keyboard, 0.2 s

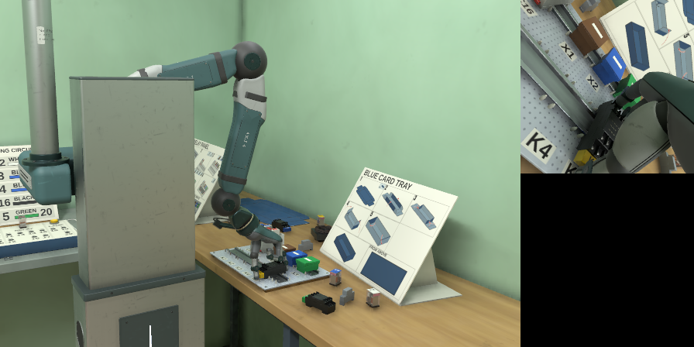R 40 527 1363, 16 97 -16, 85 -5 52, 53, tips 14 0 124, 15 91 125, 6 45 63. Base. Camera 556, 0 19 98, 100 -2 0

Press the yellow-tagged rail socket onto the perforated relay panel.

> x15
